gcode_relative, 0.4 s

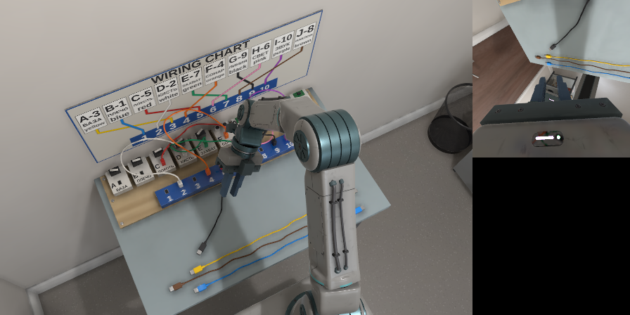R 454 45 204, -41 51 -76, -14 -85 -50, 22. Base. Camera 41 237 1358, 39 -20 -90, -44 -90 1

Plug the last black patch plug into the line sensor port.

G91 G1 X-37.0 Y80.1 Z-52.7 A-10.4 B18.8 C-23.0 S21.7
